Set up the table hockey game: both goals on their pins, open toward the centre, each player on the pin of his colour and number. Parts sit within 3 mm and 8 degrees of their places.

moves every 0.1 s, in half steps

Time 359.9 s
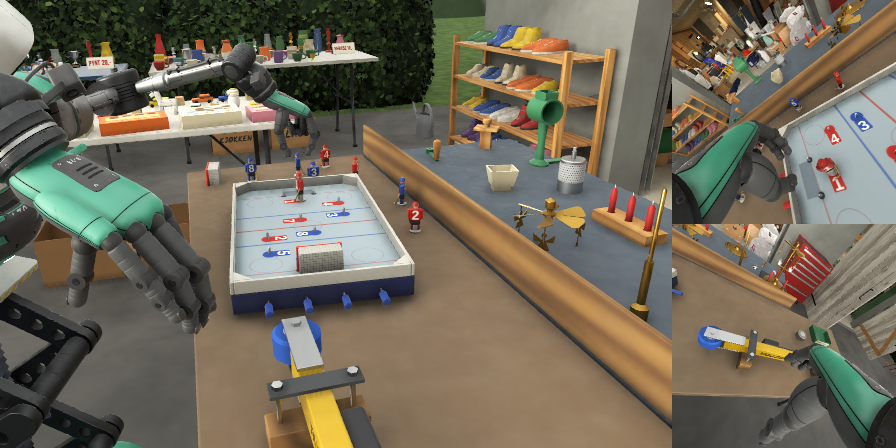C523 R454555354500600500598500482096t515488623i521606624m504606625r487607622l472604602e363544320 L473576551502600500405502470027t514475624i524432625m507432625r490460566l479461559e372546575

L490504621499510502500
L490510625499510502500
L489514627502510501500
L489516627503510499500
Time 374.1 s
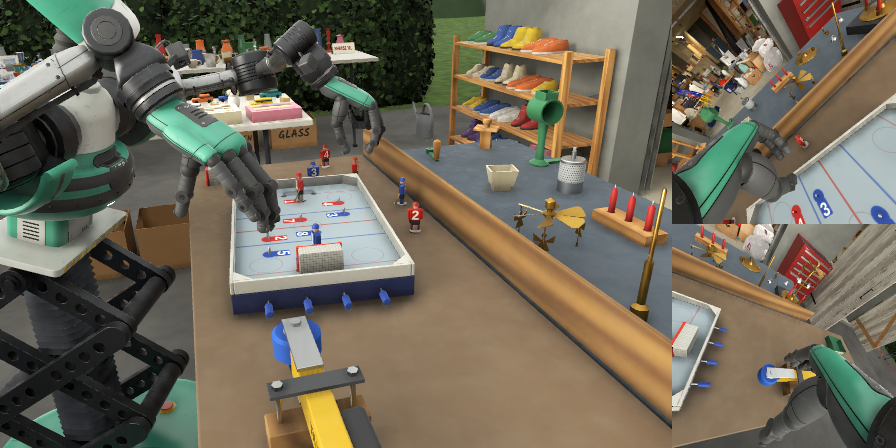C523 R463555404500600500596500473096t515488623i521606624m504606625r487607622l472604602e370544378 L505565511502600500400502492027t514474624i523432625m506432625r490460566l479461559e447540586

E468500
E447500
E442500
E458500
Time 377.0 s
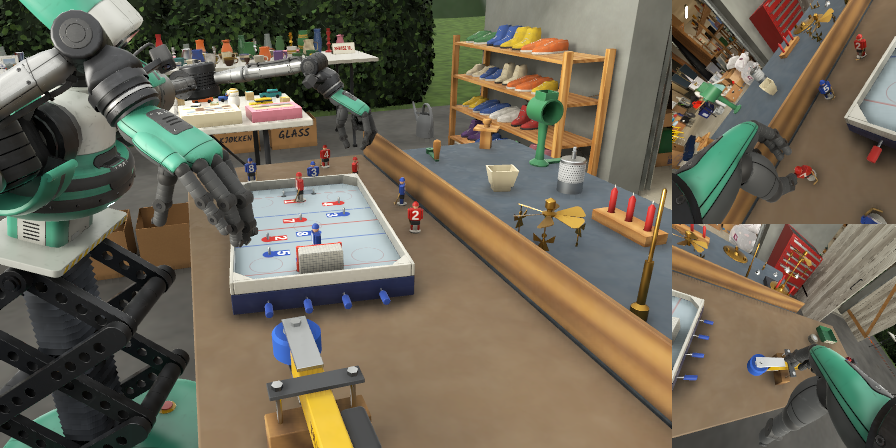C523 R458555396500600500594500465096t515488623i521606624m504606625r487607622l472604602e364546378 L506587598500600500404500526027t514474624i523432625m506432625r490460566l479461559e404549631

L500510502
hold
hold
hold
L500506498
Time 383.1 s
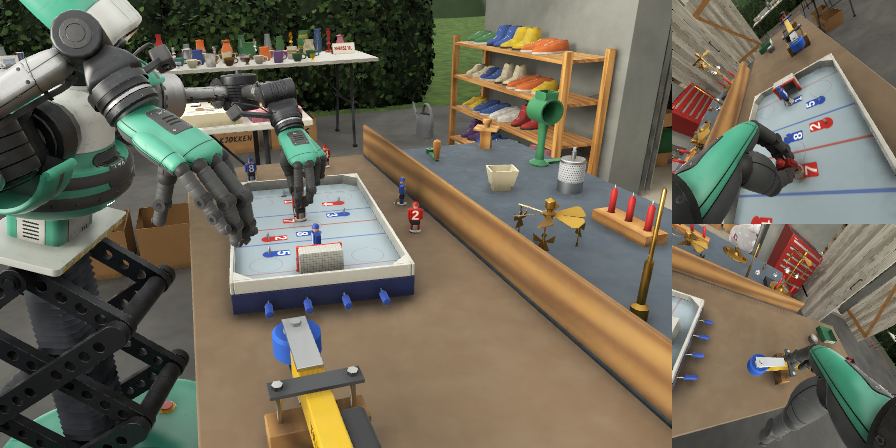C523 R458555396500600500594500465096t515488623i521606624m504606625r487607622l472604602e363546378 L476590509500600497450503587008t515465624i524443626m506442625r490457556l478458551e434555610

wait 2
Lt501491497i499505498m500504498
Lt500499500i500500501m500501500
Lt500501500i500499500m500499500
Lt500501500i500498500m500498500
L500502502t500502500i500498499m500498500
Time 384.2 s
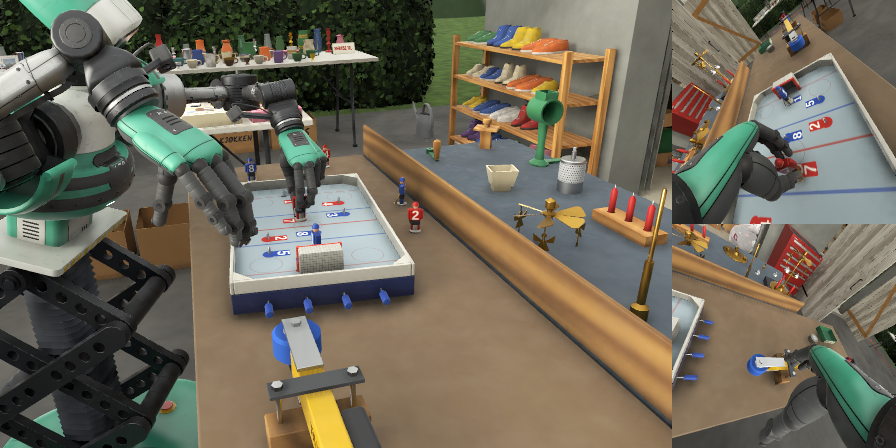C523 R458555396500600500594500465096t515488623i521606624m504606625r487607622l472604602e363546378 L476591509500600497450502587025t515473624i524433626m506433625r490458559l478459552e434555610

Lr500500504l500501503
L500492500r500499503l501503504
L500480500r500500502l501502503
L500464500l501500504
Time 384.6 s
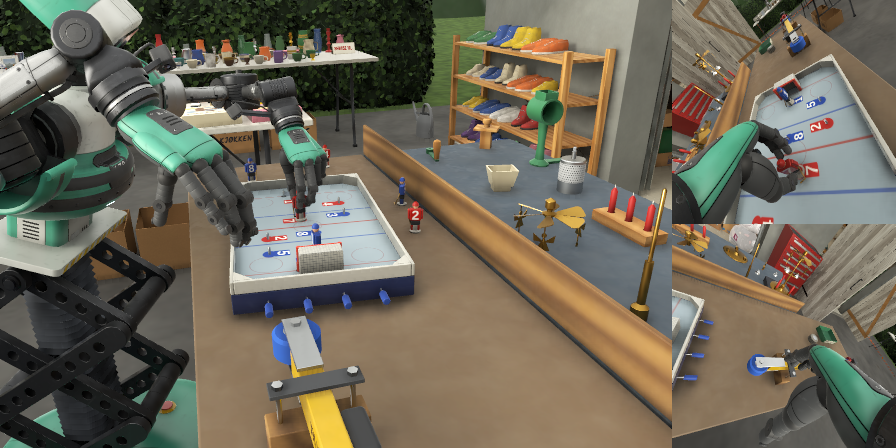C523 R458555396500600500594500465096t515488623i521606624m504606625r487607622l472604602e363546378 L476589509500600497450503587028t515475624i524431626m506432625r490458564l479462557e434554610

L502448500500502500500l500500502
L516444500503506496500r500501501
L538454501505514491500l500500501
L564470503508522485500r500501501
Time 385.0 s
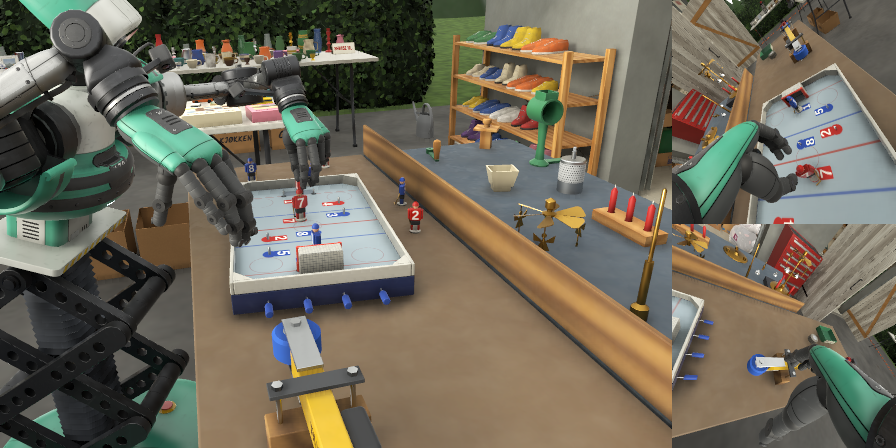C523 R458555396500600500594500465096t515488623i521606624m504606625r487607622l472604602e363546378 L480578509503600499455502589028t515475624i524431626m506432625r490459565l478461559e436551607

L588484506509528481500e525490467
L606498506509534477500r500500501e527496461
L616510508508536473500e528506457
L616520508508538471500e526512455
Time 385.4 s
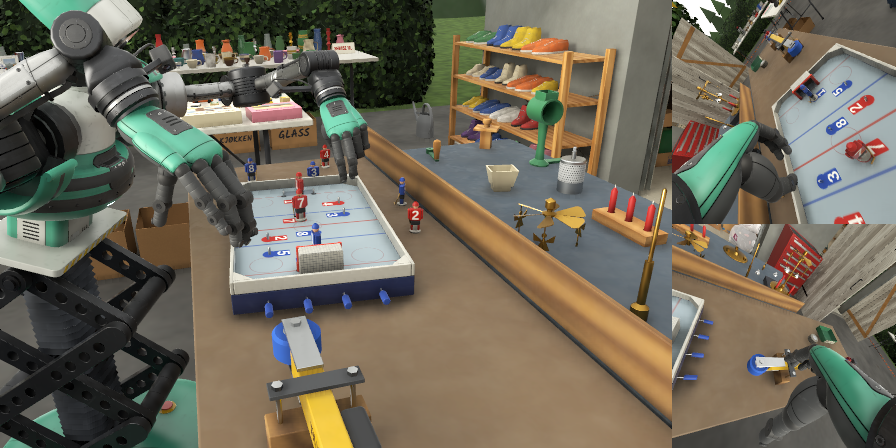C523 R458555396500600500594500465096t515488623i521606624m504606625r487607622l472604602e364546378 L502577511519598503478501598028t515475624i524431626m506432625r490460566l479461560e442550599

L612522509506536471500
L602524510503534474500
L588524508501528478500
L572524508500522482500
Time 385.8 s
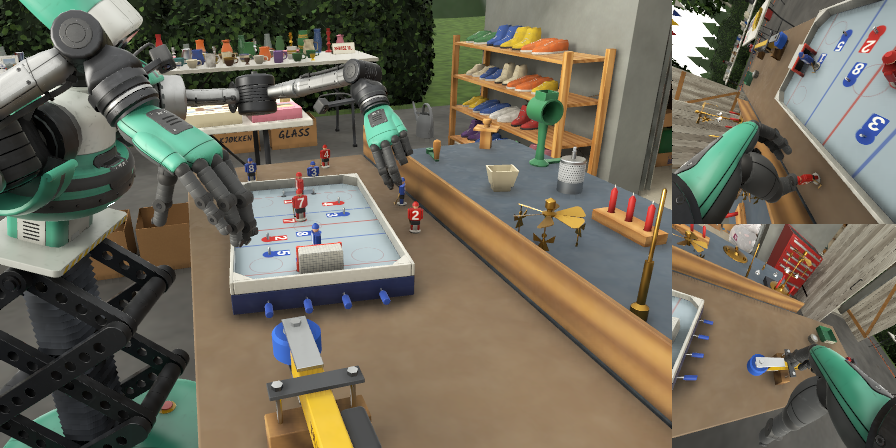C523 R458555396500600500594500465096t515488623i521606624m504606625r487607622l472604602e364546378 L525582512536593499503500600028t515475624i524431626m506432625r490460566l479461560e447554588

L556522505500516484500
L536522503499510490500
L520520503
L510516501500502498500
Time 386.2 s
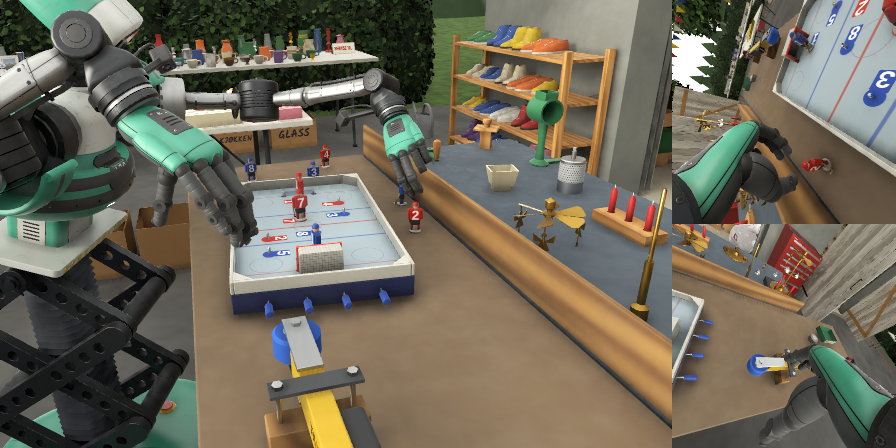C523 R458555396500600500594500465096t515488623i521606624m504606625r487607622l472604602e364546378 L534587513543590495512500599028t515475624i524431626m506432625r490460566l479461560e449556582

L504512501
L500506500
hold
hold
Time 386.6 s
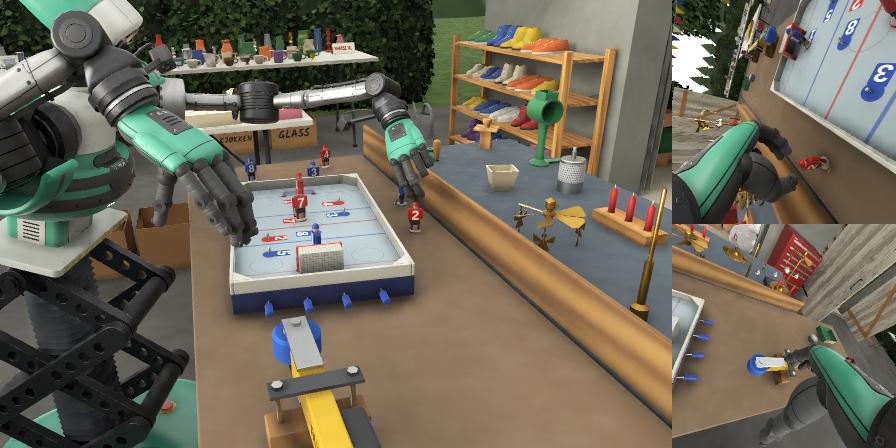C523 R458555396500600500594500465096t515488623i521606624m504606625r487607622l472604602e364546378 L534588513543590495512500599028t515475624i524431626m506432625r490460566l479461560e449557582

L496506499500498500500
L494514499
L494524497500498500500
L496530497e495508507
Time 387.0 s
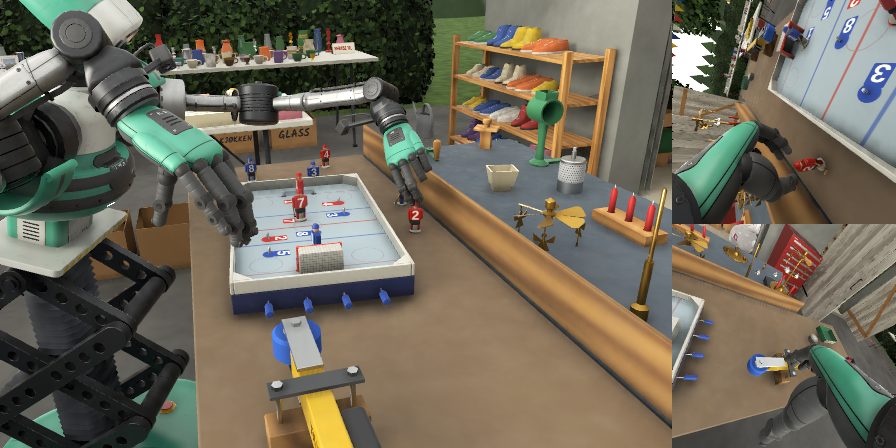C523 R458555396500600500594500465096t515488623i521606624m504606625r487607622l472604602e364546378 L534591513543590495511500599028t515475624i524431626m506432625r490460566l479461560e449558583

L498534500500498500500
L498534502t500498500i500504500m500502500
L498530500t500496500i500506500m500504500
L500520500t500496500i500506500m500504500
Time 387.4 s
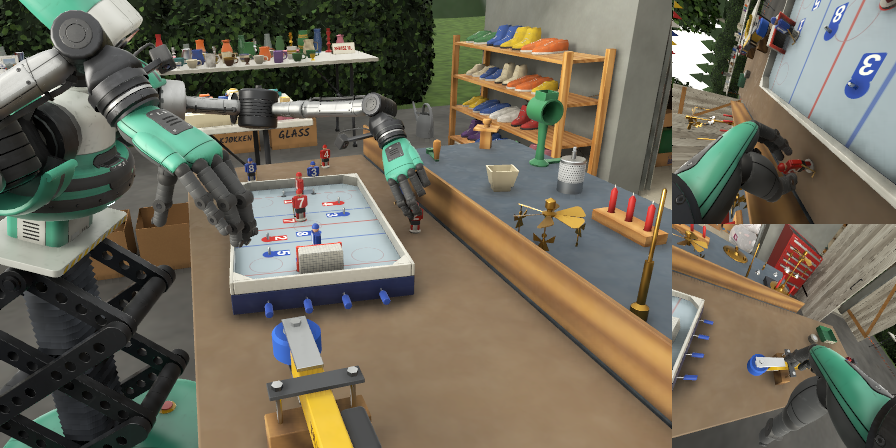C523 R458555396500600500594500465096t515488623i521606624m504606625r487607622l472604602e364546378 L533599513543590496510500599024t515473624i524435626m506434625r490460566l479461560e448561584

L500512500t500496500i500506499m500504500
L498506500t500497500i500506499m500504500
L498502500t500497500i500505500m500504500
Lt500497500i500504500m500504500
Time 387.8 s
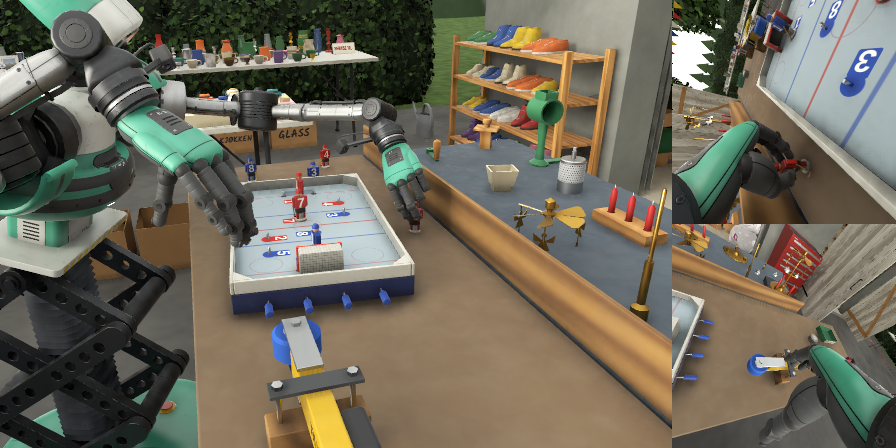C523 R458555396500600500594500465096t515488623i521606624m504606625r487607622l472604602e364546378 L533601513543590496510500599013t515469624i524442625m506439625r490460566l479461560e448562584

Lt500496500i500504500m500504500
Lt500501500i499500500m500504500
L500496500t500499500i499500500m501500500
L500486500t501491498i499504499m500502499r500500499l500500499
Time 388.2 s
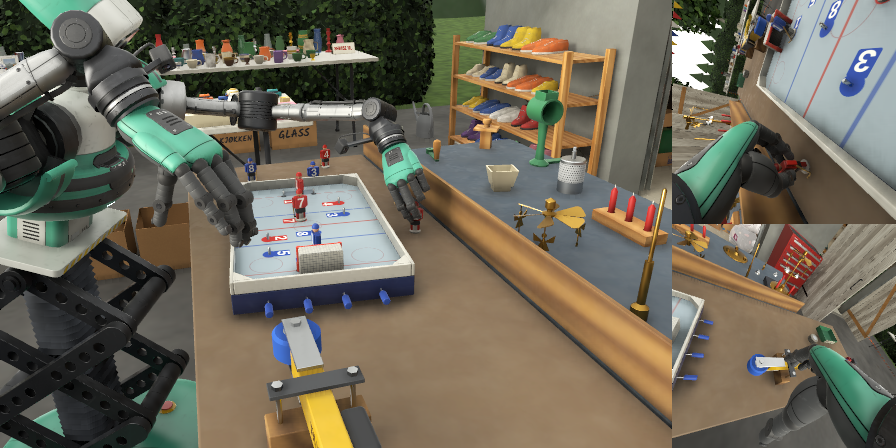C523 R458555396500600500594500465096t515488623i521606624m504606625r487607622l472604602e364546378 L533600513543590496510500599012t515469625i524443625m506442625r490460566l479461560e448562584

L500472500500498498500t501483495i499508497m499505497r500500497l501500497
L492450497500490498500t502479493i498510496m499509496
L483432494500480500500t502481493i498510496r500500497l501499497
L462422483500468502500t502481493i498511496m500510496r500500497l501500497e494458531
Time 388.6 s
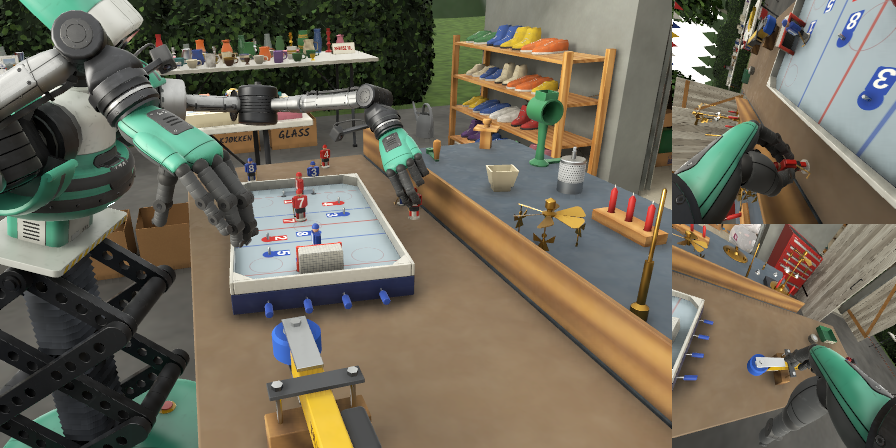C523 R458555396500600500594500465096t515488623i521606624m504606625r487607622l472604602e364546378 L532591512544590499502500600008t515466624i524444625m506442625r490460563l479461557e448558586

L439424474500460502500r500500497e489452537
L416436466500456500500r500500497l500500498
L398450460500454500500
L389470457500452502500r500499497l500500498
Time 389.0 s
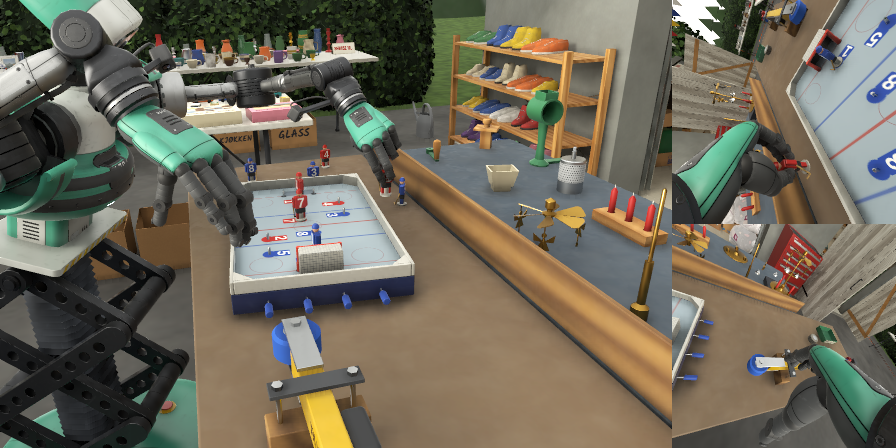C523 R458555396500600500594500465096t515488623i521606624m504606625r487607622l472604602e364546378 L515577506542590513471499596008t515466624i524444625m507442625r490460560l479461554e445548593

L385482454498452502500
L385490452498452502500t503481493l500499498
L385498452500452502500r499499498e519472448
L387504455502452502500e521470430
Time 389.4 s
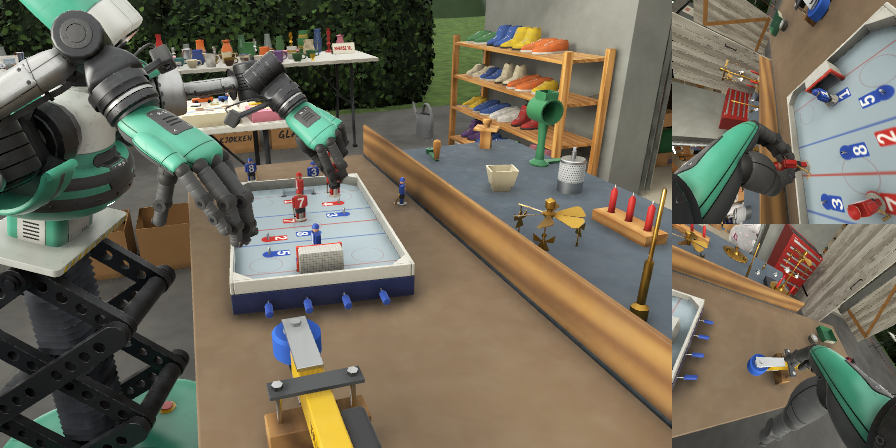C523 R458555396500600500594500465096t515488623i521606624m504606625r487607622l472604602e364546378 L490575497535590526439501580008t515466624i524444625m507442625r490459557l479460552e448543587

L391508457502454502500e521476416
L404510463500458502500r500498499l500499499
L419512469500464502500
L435514475502474502500e507484436
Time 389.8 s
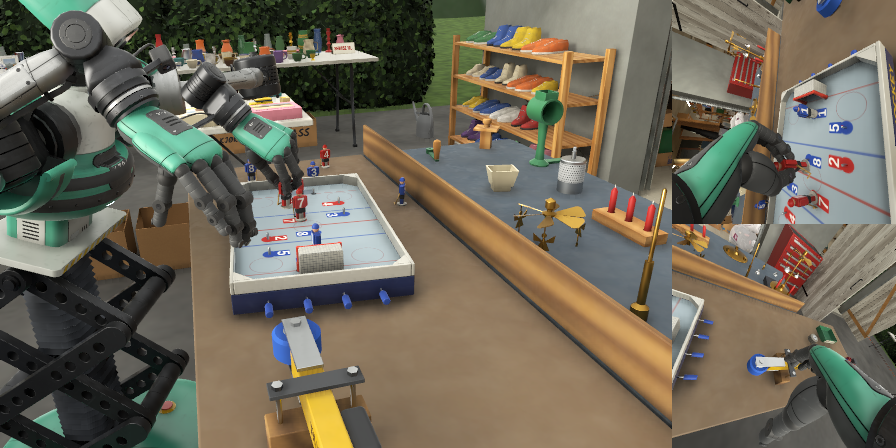C523 R458555396500600500594500465096t515488623i521606624m504606625r487607622l472604602e364546378 L469577489526590535418501557008t515466624i524444625m507442625r490457556l478459551e451540571

L450516481502484502500e500472454
L469516488502490502500e498474471
L485518494e498484486
L494516499e498488498
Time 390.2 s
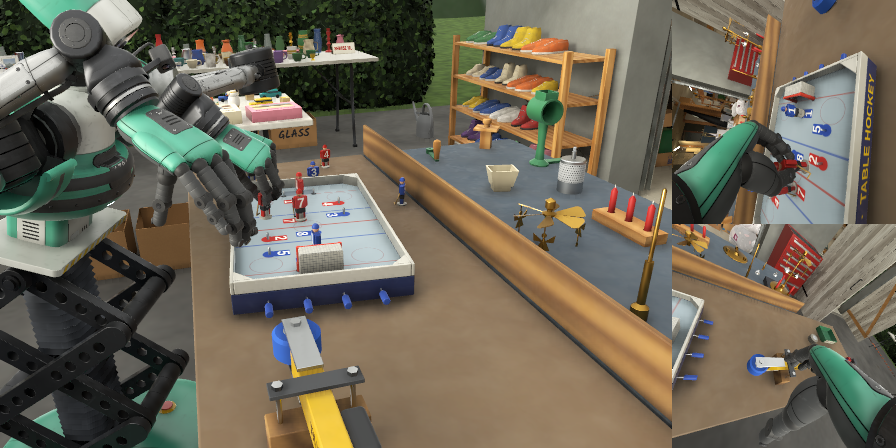C523 R458555396500600500594500465096t515488623i521606624m504606625r487607622l472604602e364546378 L462580486522590538414500550008t515466624i524444625m507442625r490457556l478459551e451535564

L500510500e498488502
hold
hold
hold
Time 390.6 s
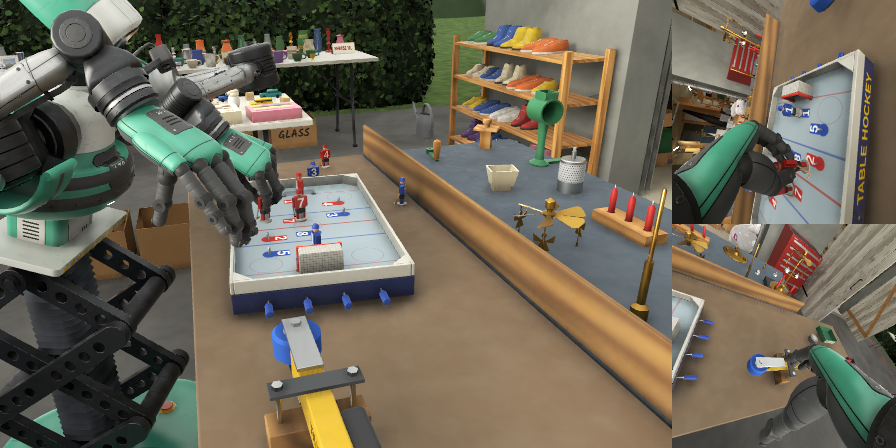C523 R458555396500600500594500465096t515488623i521606624m504606625r487607622l472604602e363546378 L462582486522590538414500550008t515466624i524444625m507442625r490457556l478459551e451534564

hold
L498506500498500498500
L498512500497500494500
L498516498495500493500
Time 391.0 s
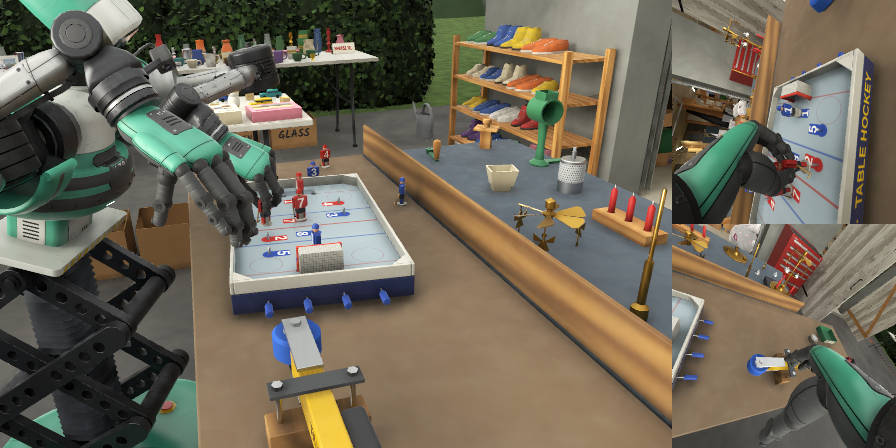C523 R458555396500600500594500465096t515488623i521606624m504606625r487607622l472604602e363546378 L462584486524590536414503550008t515466624i524444625m507442625r490457556l478459551e451534564

L498516498497500496500
L498516500498500498500
L498514500
L500514500
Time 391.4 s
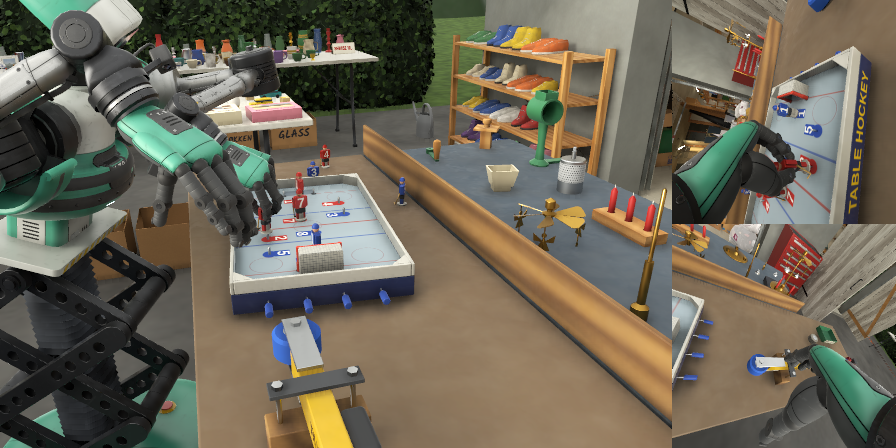C523 R458555396500600500594500465096t515488623i521606624m504606625r487607622l472604602e363546378 L462587486526590535414505550008t515466624i524444625m507442625r490457556l478459551e451536564

L500514500
L500516500
L500516500t504481493m498510495
L500512500
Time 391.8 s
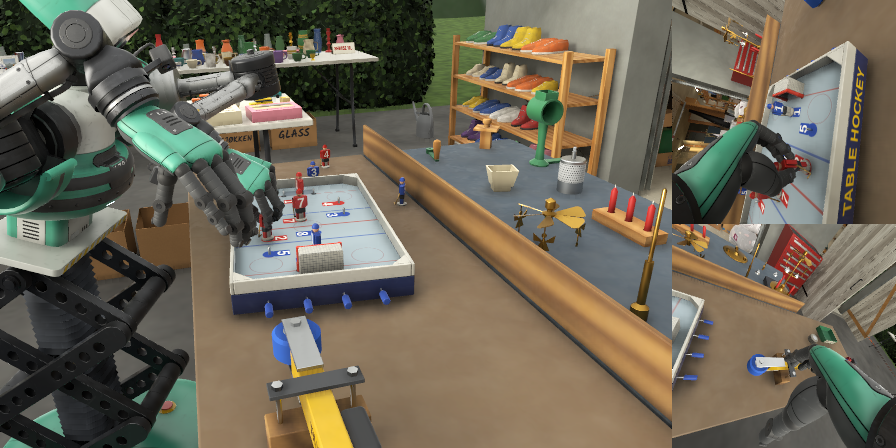C523 R458555396500600500594500465096t515488623i521606624m504606625r487607622l472604602e363546378 L462590486525590535414505550008t516466624i524444625m506443625r490457556l478459551e452538564

L498506500
hold
hold
hold
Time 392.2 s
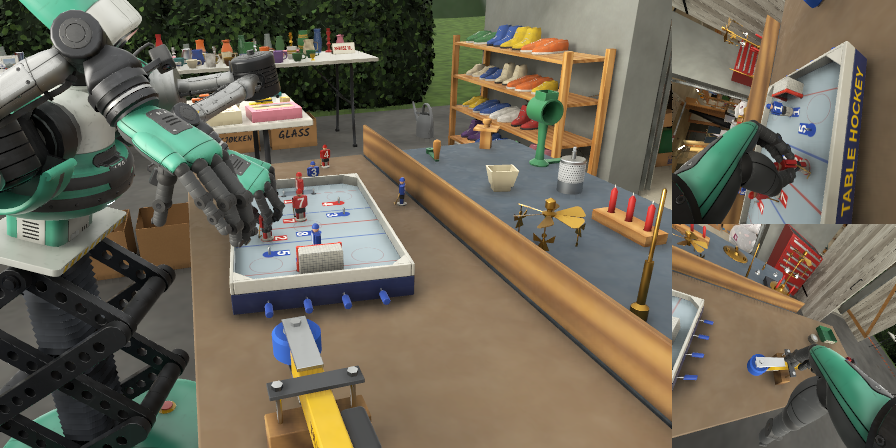C523 R458555396500600500594500465096t515488623i521606624m504606625r487607622l472604602e363546378 L462591486526590535414505550008t516466624i524444625m506443625r490457556l478459551e452538563

L500502502t502490497i498506498m500504498
Lt501500500i500501500m500501500
Lt500501500i500499500m500499500
Lt500501500i500498500m500498500
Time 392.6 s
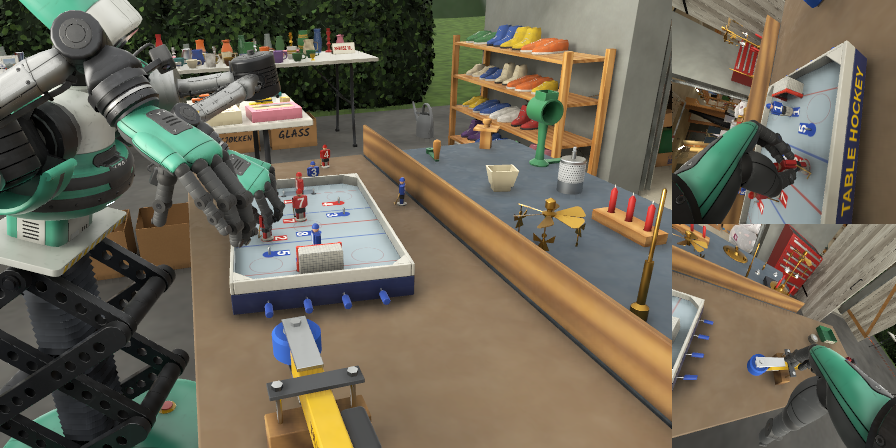C523 R458555396500600500594500465096t515488623i521606624m504606625r487607622l472604602e363546378 L462591486526590535414505550011t516468624i524442626m506442625r490457556l478459551e452538564

Lt500502500i500498500m500498500
Lt500502500i500497500m500497500
Lt500508500i500490500m500492500r500502504l500500502
Lt500506500m500492500l500501503
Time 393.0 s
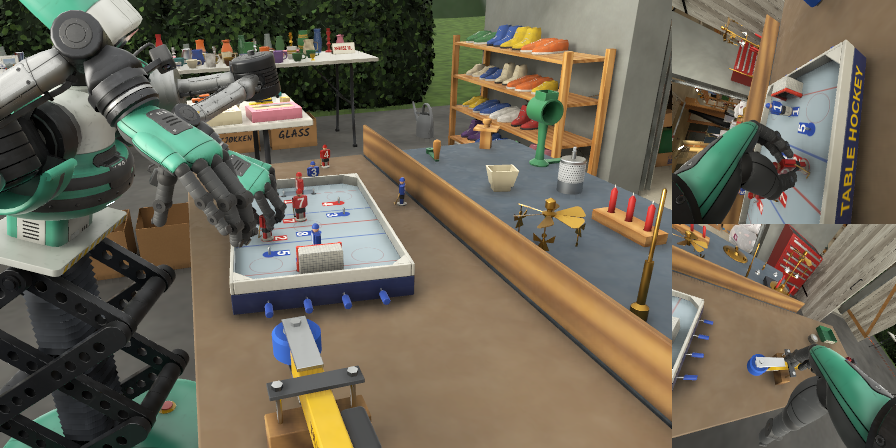C523 R458555396500600500594500465096t515488623i521606624m504606625r487607622l472604602e363546378 L462591486525590535414505550022t515473624i524436626m506436625r490458558l478459552e452538564

Lt500504500r500502507l501502506
hold
Ll500500503
Lr500500502l500500502
L500492500r500500502l500500502
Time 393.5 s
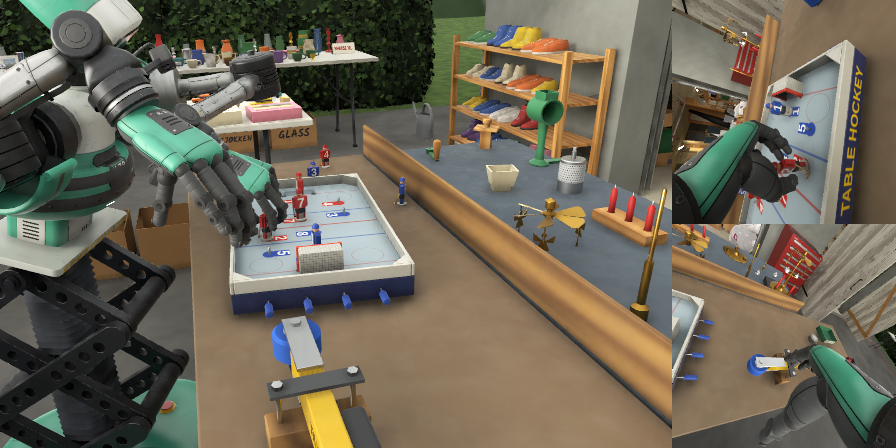C523 R458555396500600500594500465096t515488623i521606624m504606625r487607622l472604602e363546378 L462591486525590535414505550028t515475624i524431626m506432625r490459564l478460557e452538564

L500478500r500500502
L502460502e497476508
L505446505r500500501l501500501
L518444519498502500500
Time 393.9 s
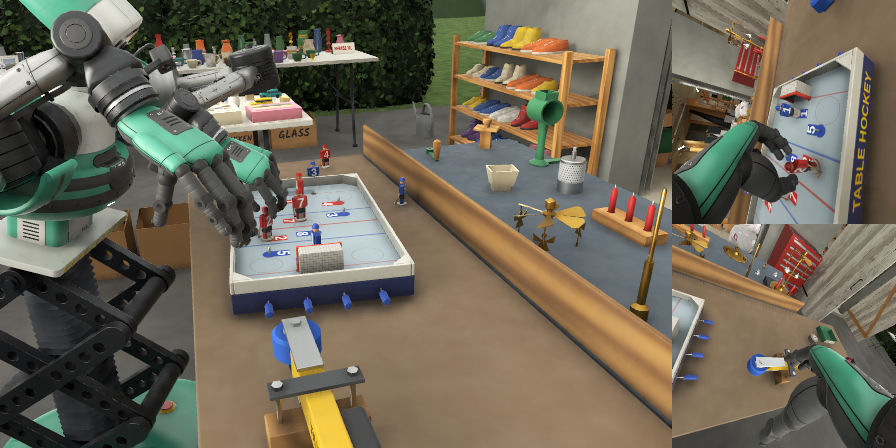C523 R458555396500600500594500465096t515488623i521606624m504606625r487607622l472604602e364546378 L462583486526590535414505550028t515475624i524431626m506432625r490459565l478461559e451534565

L537452541496506503500
L556464566493508505500
L571476588493510505500
L575486601493512507500e458514630
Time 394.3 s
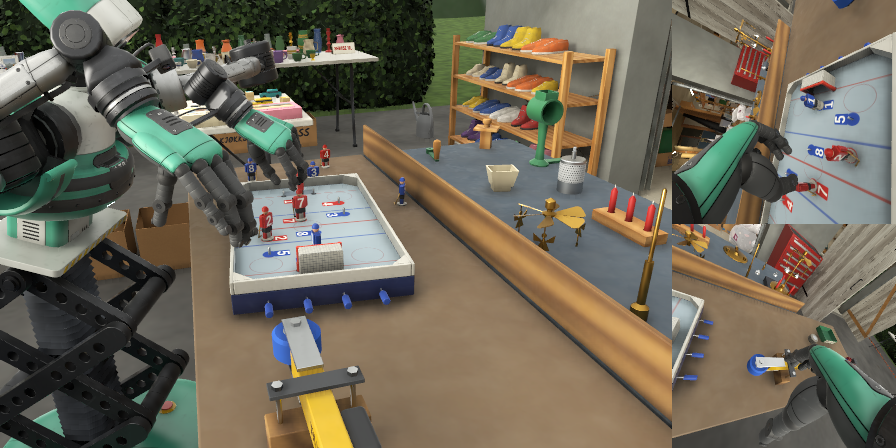C523 R458555396500600500594500465096t515488623i521606624m504606625r487607622l472604602e364546378 L473575499525592530417504555028t515475624i524431626m506432625r490459566l479461560e448535584

L576492609491512507500
L569496614491512507500
L565502620493512507500
L558506621493512507500
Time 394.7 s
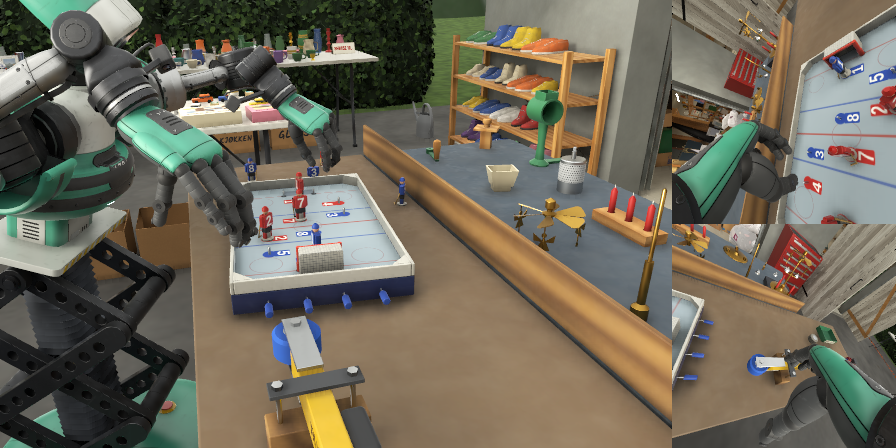C523 R458555396500600500594500465096t515488623i521606624m504606625r487607622l472604602e363546378 L488575523522595522422503562028t515475624i524431626m506432625r490459566l479461560e434540609

L552508624493510507500
L543510629493510507500e422516566
L535510630493512509500e426510555
L527510631493512509500
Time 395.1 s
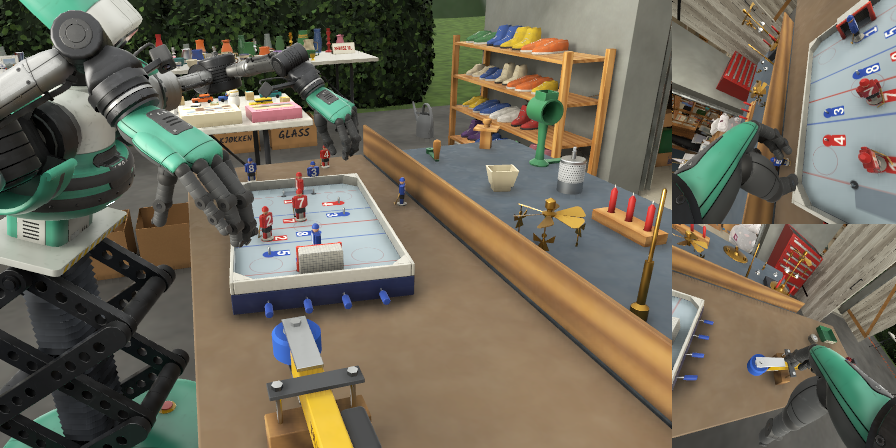C523 R458555396500600500594500465096t515488623i521606624m504606625r487607622l472604602e363546378 L498577550517597515427503569028t515475624i524431626m506432625r490459566l479461560e418544624

L518510634493512507500
L510510635495512507500
L500510635495512509500
L492512634495512509500
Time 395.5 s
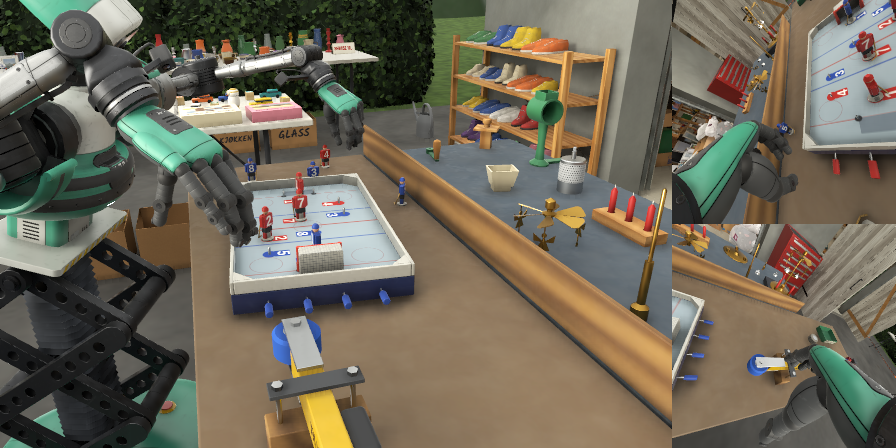C523 R458555396500600500594500465096t515488623i521606624m504606625r487607622l472604602e364546378 L500579579512599508434502575028t515475624i524431626m506432625r490459566l479461560e405547630

L486512631495512509500
L478512630497512510500
L471512627497512510500
L466512619497510510500
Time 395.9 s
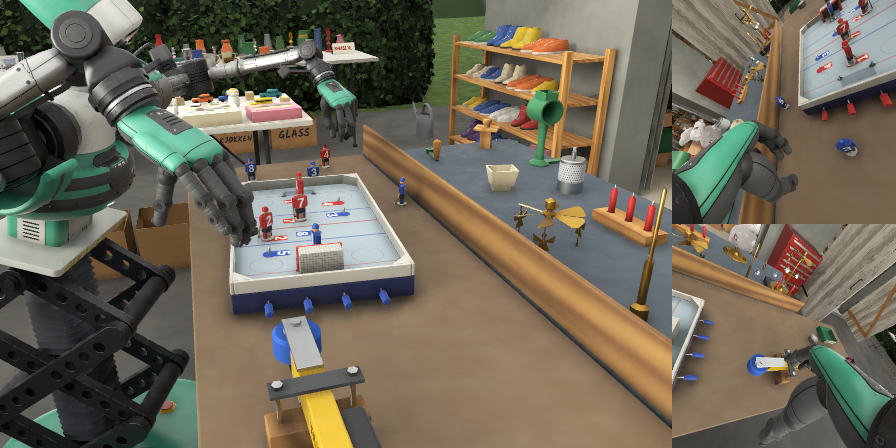C523 R458555396500600500594500465096t515488623i521606624m504606625r487607622l472604602e364546378 L495582607506600503440501580028t515475624i524431626m506432625r490459566l479461560e398547633

L468514605497510508500
L470512585497508508500
L475510565499506506500
L480512546499504504500
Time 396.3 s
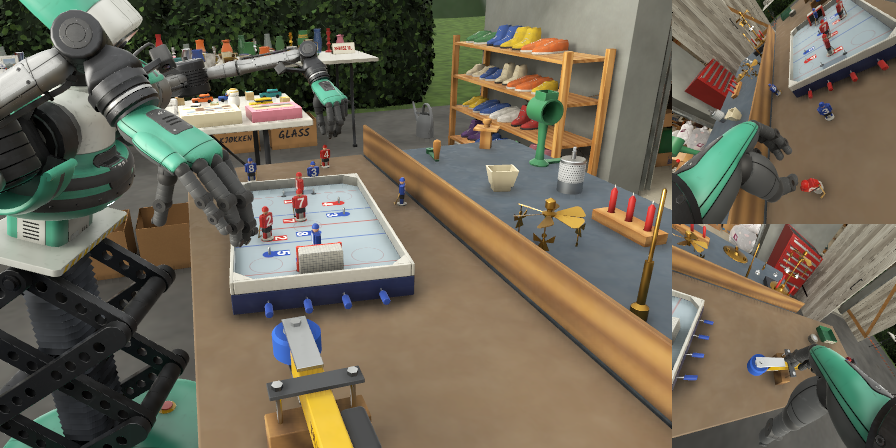C523 R458555396500600500594500465096t515488623i521606624m504606625r487607622l472604602e364546378 L488585626501600500445501584028t515475624i524431626m506432625r490459566l479461560e396548633

L486514530
L494514517
L497510506
L500506500
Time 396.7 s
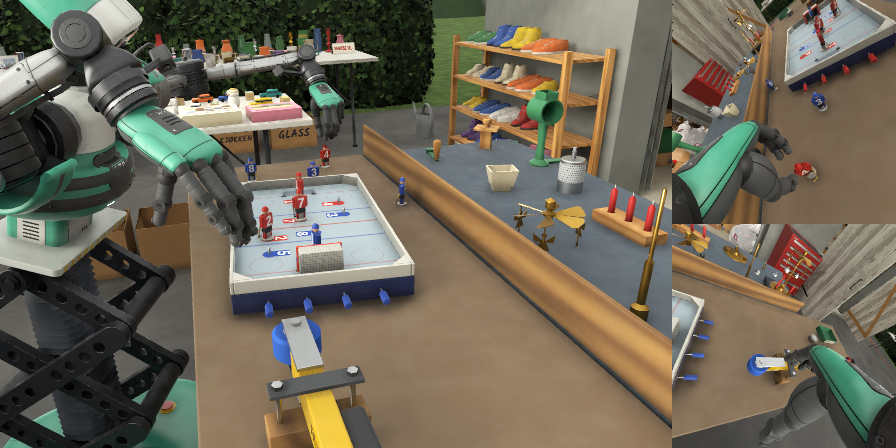C523 R458555396500600500594500465096t515488623i521606624m504606625r487607622l472604602e364546378 L486588630500600500446501584028t515475624i524431626m506432625r490459566l479461560e396548633

hold
hold
hold
L501506496
L499514494502498500500
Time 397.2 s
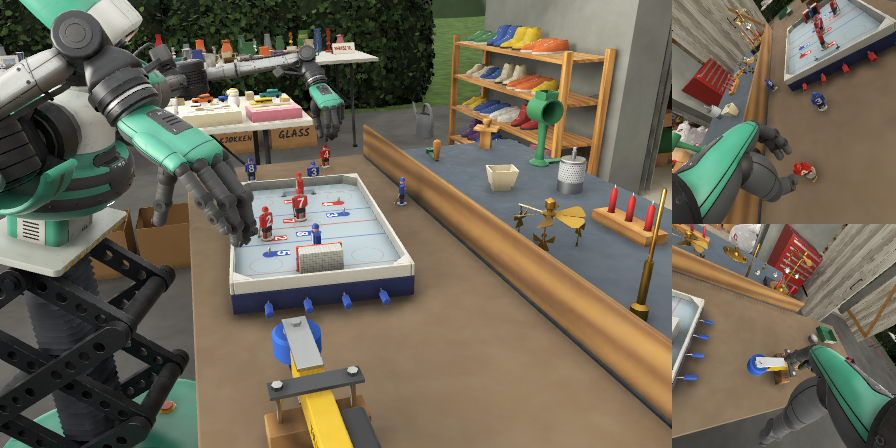C523 R458555396500600500594500465096t515488623i521606624m504606625r487607622l472604602e364546378 L486588630500600500446500584028t515475624i524431626m506432625r490459566l479461560e396548633

L499524496502496500500
L499530496500496500500
L499534496
L498534498t500497500i500504500m501503500
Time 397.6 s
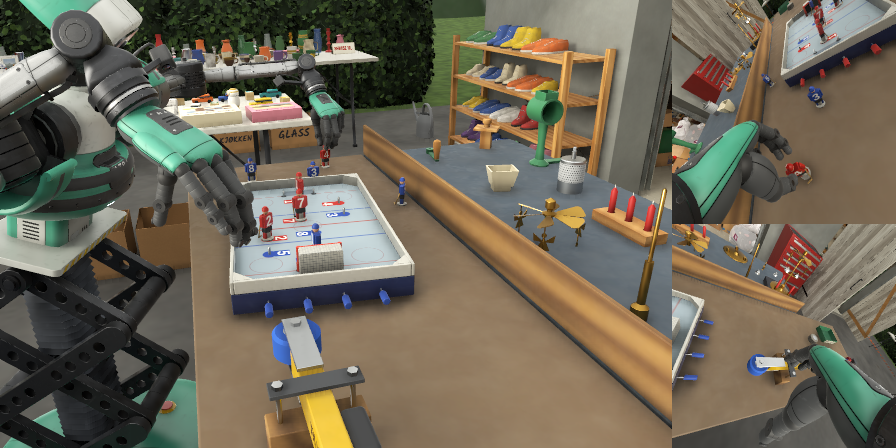C523 R458555396500600500594500465096t515488623i521606624m504606625r487607622l472604602e364546378 L486595629500600500444500583028t515475624i524431626m506432625r490459566l479461560e394548633

L498528500t500495500i500506500m501505500
L498522502t500495500i499506500
L500514500t500495500i499507500m500505500
L500506500t500496500i500507500m500505500
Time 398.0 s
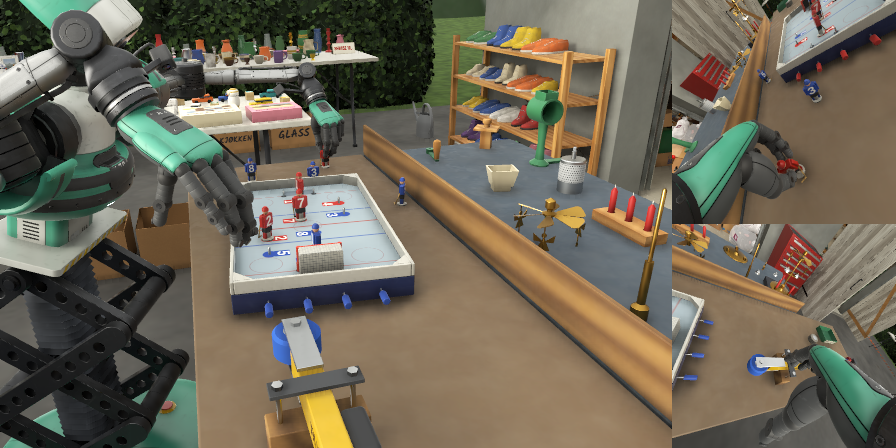C523 R458555396500600500594500465096t515488623i521606624m504606625r487607622l472604602e364546378 L486600629500600500444500583017t515470624i524438626m507437625r490459566l479461560e394549633

L500502500t500496500i500507500m500505500
Lt499496500i500507499m500505500
Lt499500500i500502499m500505500
Lt500495499i499504499m499502499
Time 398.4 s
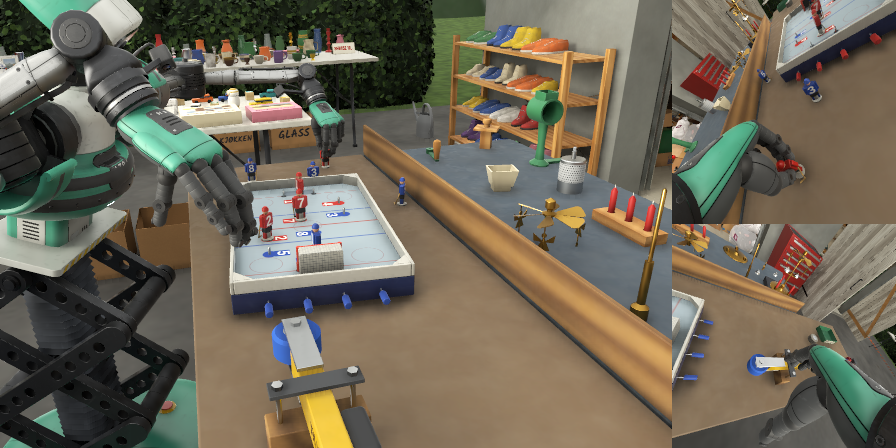C523 R458555396500600500594500465096t515488623i521606624m504606625r487607622l472604602e364546378 L486600629500600500444500583010t515468625i524444626m507442626r490459566l479461560e394549633

Lt502486496i499506498m499504498r500500498l500500498
Lt503479493i498510497m499507496r500500497
Lt503478492i498511496m500508496l500500497
L500502500t503478492i497512495m500510495r500500497
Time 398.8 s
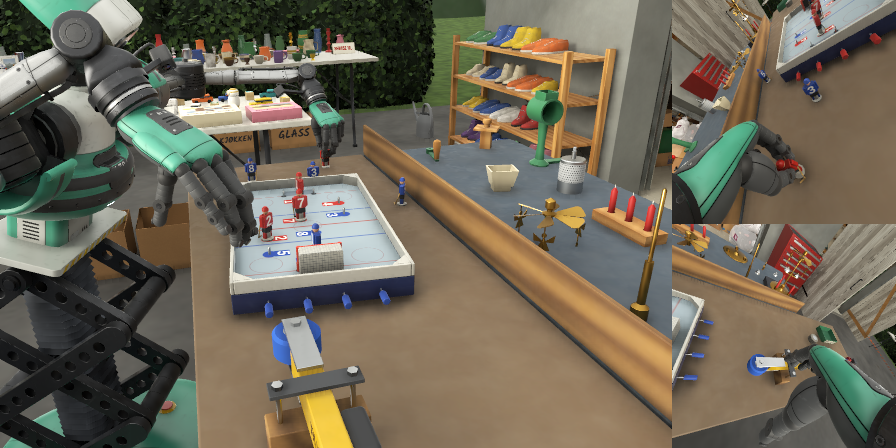C523 R458555396500600500594500465096t515488623i521606624m504606625r487607622l472604602e364546378 L486600629500600500444500583008t515466624i524444626m506442625r490459563l479461557e394549633

Lr500500497l501499498
Ll501499498
Lr500500497l500499498
hold
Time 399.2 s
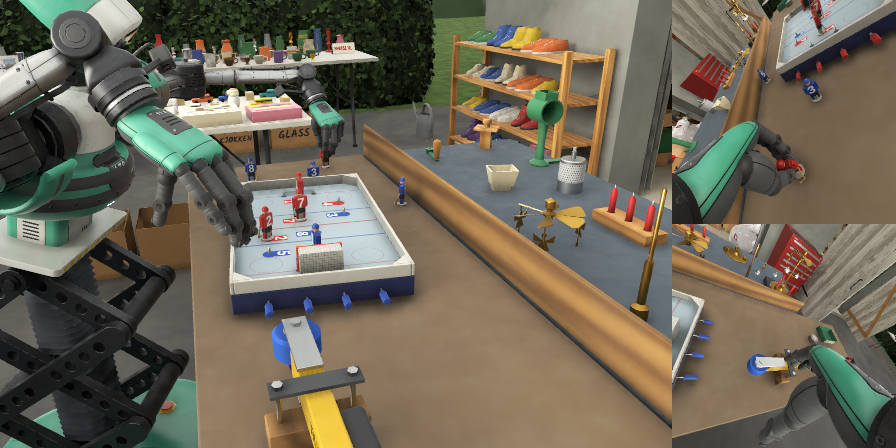C523 R458555396500600500594500465096t515488623i521606624m504606625r487607622l472604602e364546378 L486600629500600500444500583008t515466625i524445626m507443625r490459560l479459554e394549633

L500494500r500499497l500500498
L500482500
L501464490500498500500r500499498l500499498
L502450472500494500500
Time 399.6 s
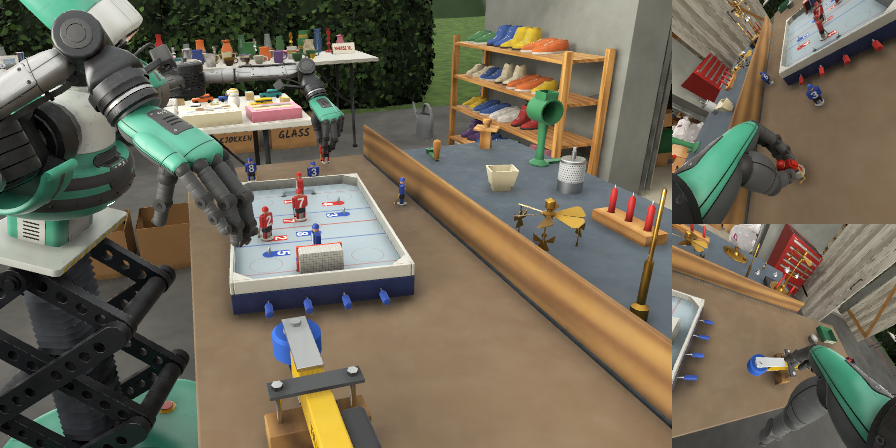C523 R458555396500600500594500465096t515488623i521606624m504606625r487607622l472604602e364546378 L486595628500600500443500582008t515466625i524445626m507443625r490458557l478459552e394549633

L503444446500490500500
L507446416500488500500r499499499l500500499
L510452394500486500500
L512460383498484500500
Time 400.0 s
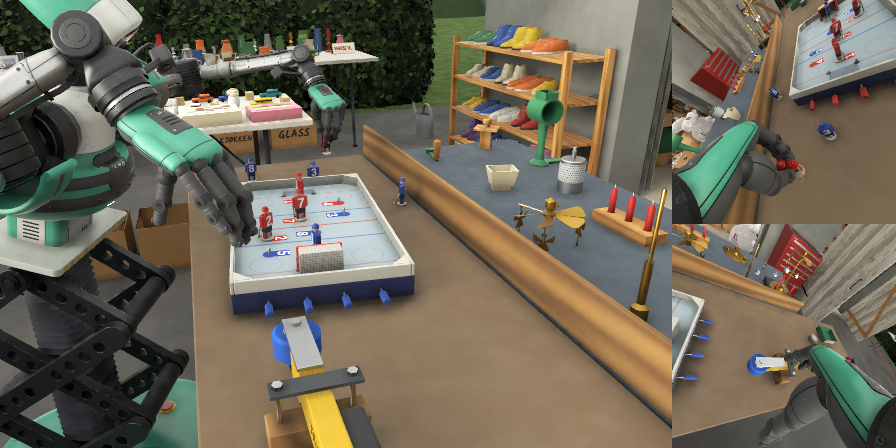C523 R458555396500600500594500465096t515488623i521606624m504606625r487607622l472604602e364546378 L488584609500600501435499576008t515466625i524445626m507443625r490458556l478459551e392547634

L510468378498484500500
L511474376498484500500
L511478374498484500500
L511482372500484500500
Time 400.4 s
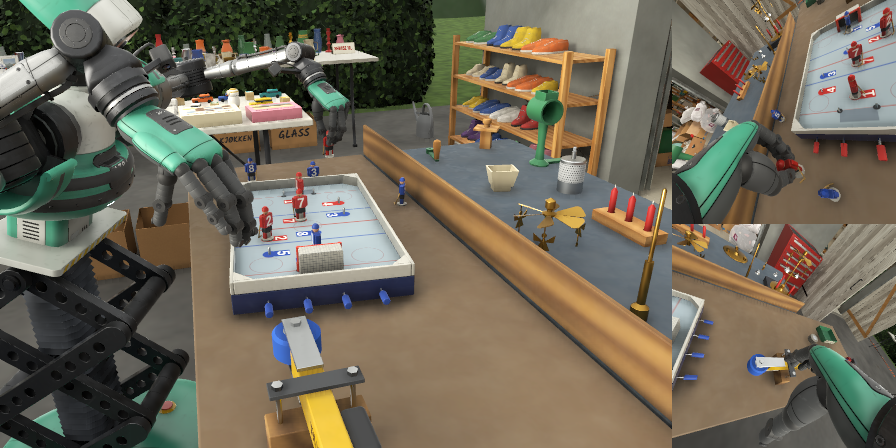C523 R458555396500600500594500465096t515488623i521606624m504606625r487607622l472604602e364546378 L490579582500600500427499568008t515466625i524445626m507443625r490458556l478459551e398548633

L511484372500484500500
L511486374498484500500e564496476
L511488376498484500500
L508488378498484500500
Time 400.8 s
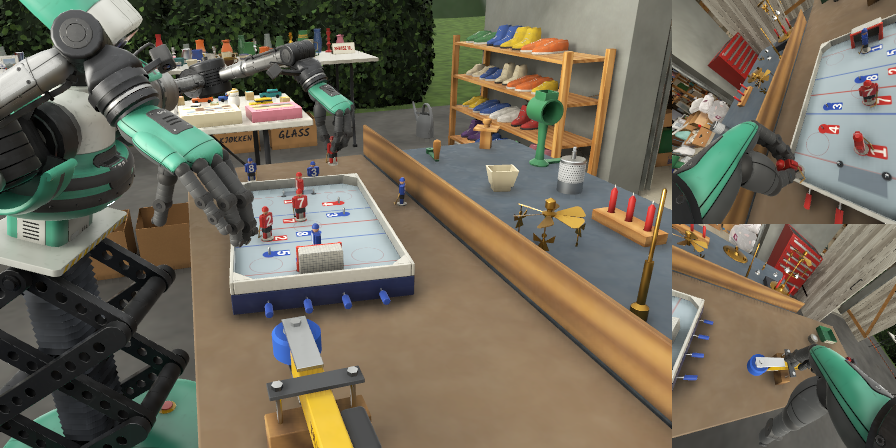C523 R458555396500600500594500465096t515488623i521606624m504606625r487607622l472604602e364546378 L493576555499600500419499559008t515466625i524445626m507443625r490458556l478459551e412547627

L507496386500486500500
L509500402500488498500
L506508422498490498500
L504514442498492500500
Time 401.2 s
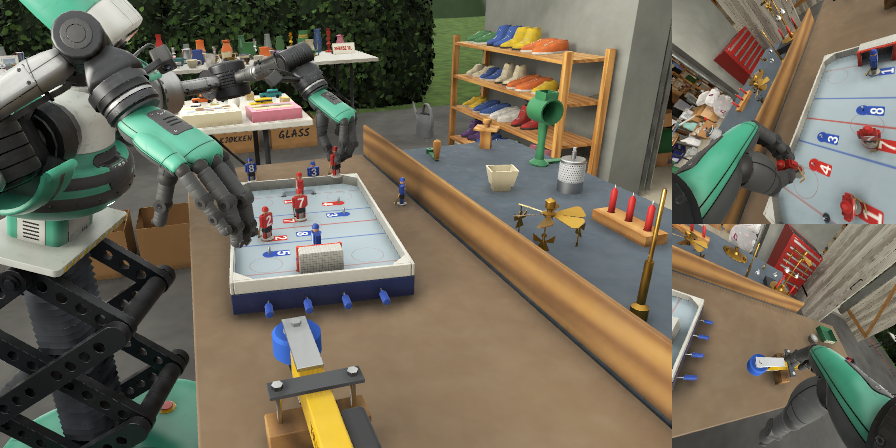C523 R458555396500600500594500465096t515488623i521606624m504606625r487607622l472604602e364546378 L495577535500600500414500552008t515466625i524445626m507443625r490458556l478459551e426548618

L501518462
L501520480500498500500t504478492r500499499e509500491
L501520494
L500512500
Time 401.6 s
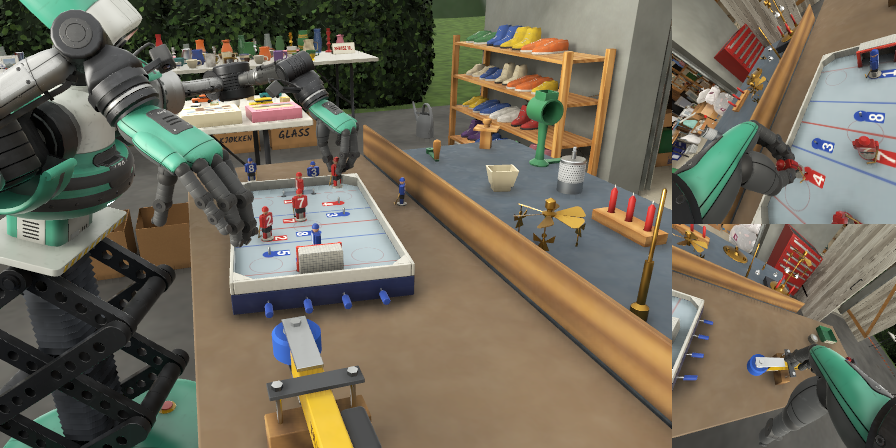C523 R458555396500600500594500465096t515488623i521606624m504606625r487607622l472604602e363546378 L495581531500600500414500550008t515466625i524445626m507443625r490457556l478459551e429548615

L498508500
L500502500
hold
hold
hold
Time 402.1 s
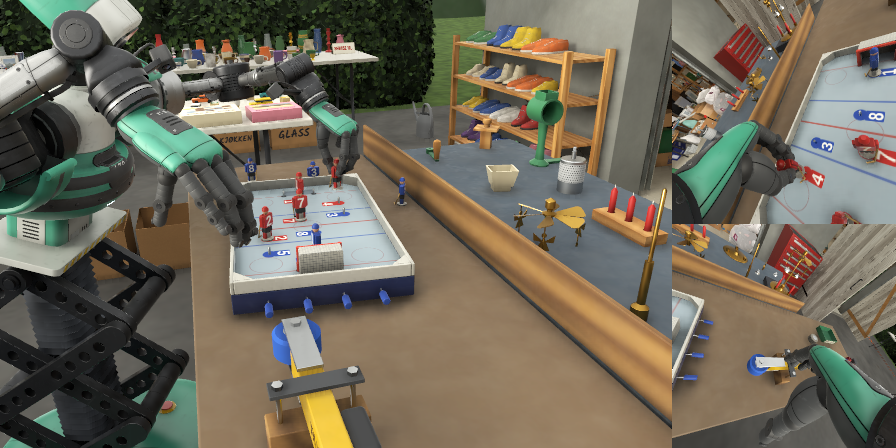C523 R458555396500600500594500465096t515488623i521606624m504606625r487607622l472604602e363546378 L495582531500600500414500550008t515466625i524445626m507443625r490457556l478459551e429549615

L500504500
L502510500
L502514500
L502514498
